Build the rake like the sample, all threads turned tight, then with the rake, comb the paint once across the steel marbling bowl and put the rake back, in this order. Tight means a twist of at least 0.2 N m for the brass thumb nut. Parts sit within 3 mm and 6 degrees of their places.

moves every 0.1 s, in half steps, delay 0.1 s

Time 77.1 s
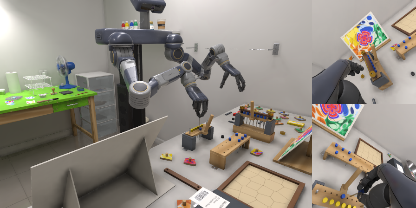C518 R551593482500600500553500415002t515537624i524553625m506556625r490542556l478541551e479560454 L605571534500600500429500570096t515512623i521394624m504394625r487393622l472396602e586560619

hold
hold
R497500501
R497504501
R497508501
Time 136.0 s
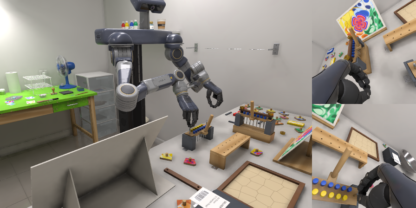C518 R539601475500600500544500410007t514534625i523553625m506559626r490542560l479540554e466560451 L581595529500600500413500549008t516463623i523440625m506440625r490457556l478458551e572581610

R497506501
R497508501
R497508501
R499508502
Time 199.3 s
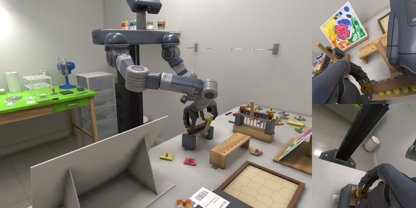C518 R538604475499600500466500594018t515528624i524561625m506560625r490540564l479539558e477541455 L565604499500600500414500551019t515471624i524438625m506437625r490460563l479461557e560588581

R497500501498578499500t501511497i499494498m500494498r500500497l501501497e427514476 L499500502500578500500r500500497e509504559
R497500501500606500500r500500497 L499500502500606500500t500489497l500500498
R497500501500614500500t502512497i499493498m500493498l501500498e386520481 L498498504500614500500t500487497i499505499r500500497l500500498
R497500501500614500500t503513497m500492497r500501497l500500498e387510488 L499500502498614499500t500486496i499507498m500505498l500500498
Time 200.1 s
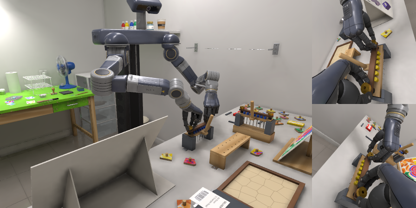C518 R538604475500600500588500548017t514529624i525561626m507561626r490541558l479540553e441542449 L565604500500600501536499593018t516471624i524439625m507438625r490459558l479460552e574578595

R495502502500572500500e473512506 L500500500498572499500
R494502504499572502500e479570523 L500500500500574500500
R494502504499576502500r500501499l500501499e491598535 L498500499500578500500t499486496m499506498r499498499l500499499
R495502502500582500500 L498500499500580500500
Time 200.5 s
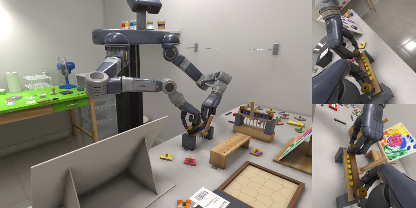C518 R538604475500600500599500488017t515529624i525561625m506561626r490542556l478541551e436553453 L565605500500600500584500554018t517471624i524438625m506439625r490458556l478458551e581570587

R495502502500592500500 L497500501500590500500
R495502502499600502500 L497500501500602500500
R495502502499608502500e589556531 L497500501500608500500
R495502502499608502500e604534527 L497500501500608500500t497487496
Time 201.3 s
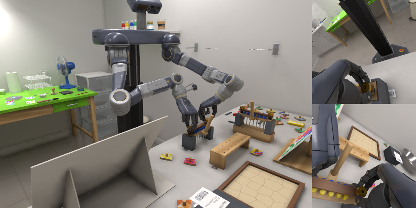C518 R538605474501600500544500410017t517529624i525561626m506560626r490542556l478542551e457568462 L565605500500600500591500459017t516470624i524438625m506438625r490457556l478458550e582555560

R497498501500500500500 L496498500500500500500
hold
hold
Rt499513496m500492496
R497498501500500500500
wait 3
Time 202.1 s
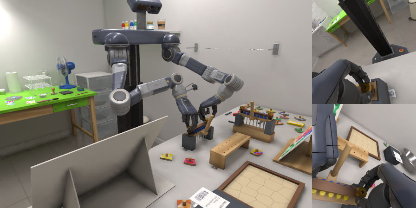C518 R538604474502600500544499410017t516528624i524561626m506559625r490542556l478542551e457569462 L565605500500600500591500459017t516470624i524438625m506438625r490457556l478458550e582555560

hold
R496500505499492502500t499508498i499495498m500496498 L496500500500494500500t498493499i499504499m500503499
R495500506498480504500t500501500i500499500m500499500 L496500500500480500500t500499500i500501500m500501500
R496500505498444504500t500498500i500501500m500501500e450478480 L496500500500444500500t500501500i500499500m500499500
R496502505501406503500t500497500i500502500m500502500 L496500500501408498500t500502500i500497500m500497500
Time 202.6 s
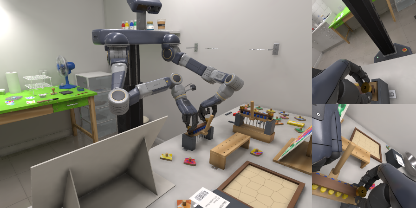C518 R538605474500600500561500421019t517528624i524563626m505561626r490542556l478542551e452566460 L565605500500600500598500479020t515472624i525437626m506438625r490457556l478458550e583558565

R496500505502392501500t500496500i499503500m500503500e410444466 L497498503500394500500t501503500i500496500m500496500
R498498505501394498500t500494500i499507499m500509500r500499502l500499501 L499496502498396499500t501504500i500494500m500494500r500501502l500501501e496554592
R498498505501404498500t499498500i499506499m501509499r500499504l500498504 L499496502500406500500t500504500r500502504l500501503
R498498504501416498500i500505499l501497504 L499498502499416502500t499501500i499497500m501496500r500501503l501502506
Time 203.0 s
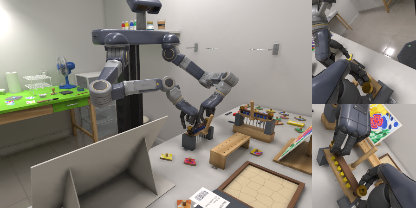C518 R537605475499600500599501485032t516522624i523569625m506569625r490542558l478541552e437553453 L565604499501600500585499552030t516476624i525431626m506432625r490458557l478459552e582569584

R500498500501422498500i500501500m501502500r500499506l501499505 L499500502499422502500r500501506l501501504
R501498498501424498500t499501500m500499500 L499500502500424500500e472534547
R501498498501424498500i500498500r500499505l500500503 L499498502500426500500r500500504l500500502
R500498500500422500500r500500502 L497498501500424500500r500500502
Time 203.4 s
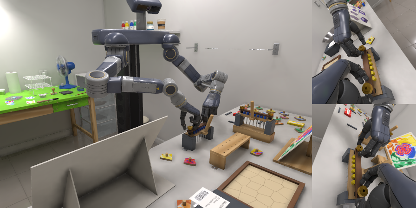C518 R538605474500600500591500541032t515524624i523570625m506571625r490540564l479539557e439546450 L565604499500600500543500590031t515476624i524430626m507430625r490459563l478460556e575578595

R498498504500412500500r500500502l500500502 L497500501500414500500r500500502
R498498504500400500500 L499500502500402500500l500500502
R498498504500392500500 L501498503500392500500r500500502
R499498502500388500500e613480507 L499500502502388501500r500501501l501500501e462526459
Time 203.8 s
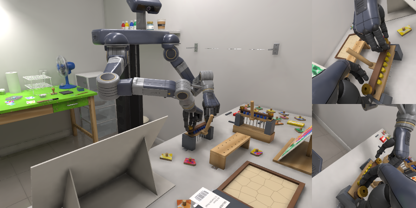C518 R537605475500600500541500591031t515524624i523570625m506570625r490540566l478539559e454548451 L565604499500600500473500596031t515476624i524430626m507430625r490459565l478460559e564586595

R499498502500386500500 L499500502502386501500
R499498502500386500500e616470526 L501500503501386498500l501501501
R499498502500420500500 L499500502501420498500
R497498501500466500500 L497498501501466498500
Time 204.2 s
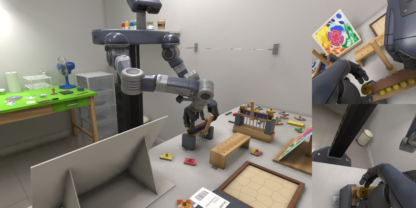C518 R538604475500600501467499594031t515524624i523570625m506570625r490540566l478539559e476543455 L565604499499600499415500552031t515476624i524430626m507430625r490460566l479461560e560588582

hold
hold
Rt500501500i500499500m500499500 L499500502t500498500i500502500m500501500
Rt500505500i500496500m500496500 Lt500495500i500506500m500504500
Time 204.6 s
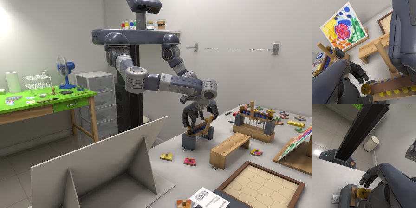C518 R537604475500600501464499593031t515524624i523569625m506570625r490540566l478539559e476543455 L565604499500600500413500549031t515476624i524430626m507430625r490460566l479461560e560588581

Rm500496500
Rt500504500i500496500m500496500 Lt500496500i500506500m500504500
Rt500499500i500496500m500496500 Lt500501500i500506500m500505500
Ri500496500m500496500 Li500506500
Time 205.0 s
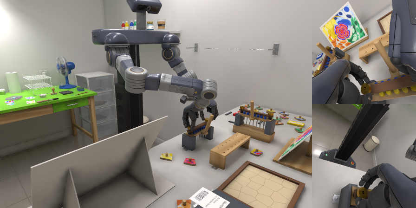C518 R537604475500600500464500593023t515526625i523564625m506564625r490540566l478539559e476543455 L565604499500600500413500549021t515473625i524439626m507436625r490460566l479461560e560588581

Ri500496500m500496500 Li500506500m500505500
Ri500496500m500495500 Li500507500m500499500
Ri500495500m500501500 Lt500495499i499503499m500501499
Rt500503500i500499500m500499500 Lt501489498i499504498m499504498r500499498l500500498
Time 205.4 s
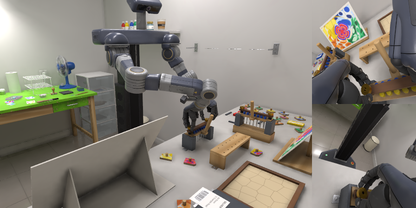C518 R537604475500600501464499593022t515525625i524560626m506562626r490540566l478539559e476543455 L565604499500600500413500549020t515474624i524442627m507437625r490460566l479461560e560588581

Rt501509498i500498499m500497498r500500499l501500499 Lt501487497i498505497m499506498r500500497l501500497
Rt501512497i499497498m500495498r500500497l501500497 Lt501490498m500505499r500500497
Rt501510497 Lt501490498i499507498m500505499r500500497l501499497
R499500502500534500500i499496499m500495498r500500497 L499500502500534500500r500500497e508500526
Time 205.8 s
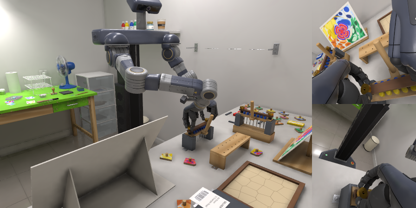C518 R538605475500600500467500594019t515527624i523560625m506562625r490540563l479539557e476543455 L565604499500600500415500552017t515472624i524442626m506438625r490460562l479460556e560588581

R499500502500582500500r500500497l501500498e427518478 L498500504500582500500m500506498r500500497l500500498
R499498502498608499500t501510498i499495499l501501498 L498500504500608500500t500488497r500500497l500500498
R499500502500614500500t501511498i499494498m499493498r500500497l500500498e387524484 L497500503500616500500t499486496i498507497l500500498
R500500500500614500500t501512497m499492497r500500497l500500498 L498500504500614500500t499485496i498508497m499506497r500499497l500499498
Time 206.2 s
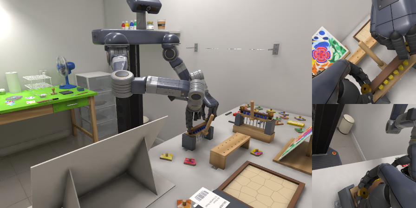C518 R538605475500600500534500594017t515529624i523559625m506563625r491540561l479540555e456547451 L565604500500600501467499594016t516472624i524443626m507438625r490460559l479460554e564587594

R499500497500610500500l500500498e407506497 L501500503497610501500l500499498
R499500497500602500500m500491496r499501497l500501498 L502500501497600501500t499486496
R499500497498590499500m500490496 L502500501497590501500r500499499l500499499
R496500498498582499500t501509498l500501499e459512508 L501500503500584500500
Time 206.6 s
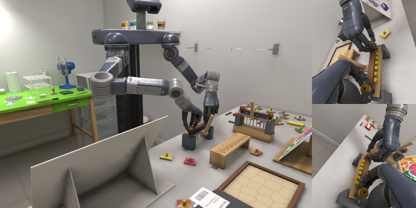C518 R538605475499600500592500539016t515530623i523559625m506563625r490541557l479541552e440547450 L565604500500600500547500588016t516471624i524442626m506438625r490459557l478459552e575578595

R496500498498580499500e470564528 L501500503500582500500
R497502497500582500500r500502499l500501499e486590542 L502500501500582500500t498487496m500508497r499499499
R495500496499586502500 L502500501500584500500
R495500496497594501500 L500500500500592500500
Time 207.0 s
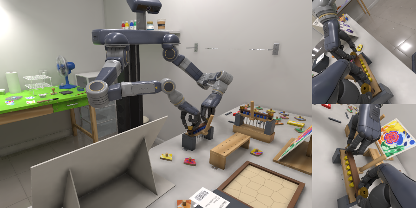C518 R538604475500600501597500478016t515531624i524560625m507564626r490543556l478542551e436561457 L565604500500600500590500544016t516471624i524442626m506438625r490458556l478458551e582569585

R495502496497604501500 L500500500500604500500
R494502495499612502500 L501500498500610500500e504438399
R493502497498612504500e602538533 L499500497500612500500
R492500499497584503500e583512516 L497500497500582500500
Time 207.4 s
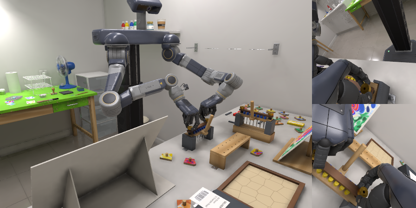C518 R539605475501600501559500420017t516531624i524560625m507564626r490543556l478542551e452573465 L565604500500600500597500475016t516471624i524442626m506438625r490458556l478458551e583556565

R491500500497540503500 L496500498500538500500
hold
L495500498
R496498500500500500500 L496498500
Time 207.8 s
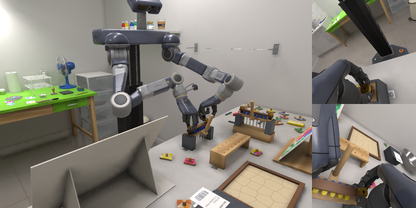C518 R539605475502600500544499410017t517530624i524560625m507563626r490543556l478542551e457573465 L565604501500600500591500460016t516471624i524442626m506438625r490458556l478458551e582554561

Lt497487496r500499500
Rt498509498i499493498
hold
hold
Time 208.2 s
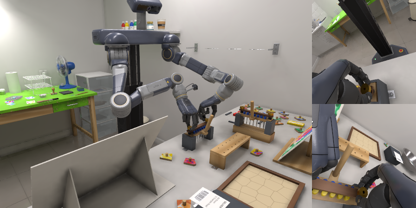C518 R539604475502600501544499410017t516530624i524560625m506563625r490543556l478542551e457573465 L565604501500600500591500460016t515471624i524442626m506438625r490457556l478458551e582554561

R497498501500500500500 L497498501
hold
hold
hold
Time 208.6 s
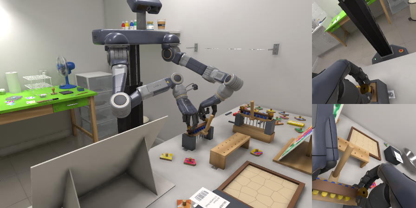C518 R539604475503600501544500410016t516530624i524559625m506563625r490543556l478542551e457573465 L565604501500600500591500460016t514471624i524443626m506438625r490457556l478458551e582554561

R497498501500500500500 L497498501
hold
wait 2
R493500501498492504500t499508498i499497499m500493497 L496500498500494500500t499490498i499505499m500506498
R488502501498478505500t500503499i500499499m500498499 L495500496500480500500t500497499i500502499m500502499
